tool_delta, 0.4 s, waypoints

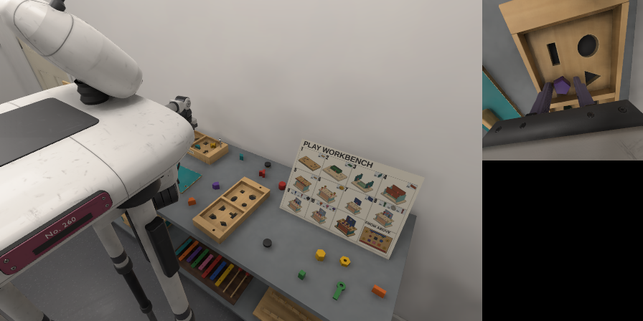R -303 783 1213, 0 100 0, 63 0 78, 42. Base. Camera 1651, -2 61 80, 100 3 0

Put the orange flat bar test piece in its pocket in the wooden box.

R500500496500500500493
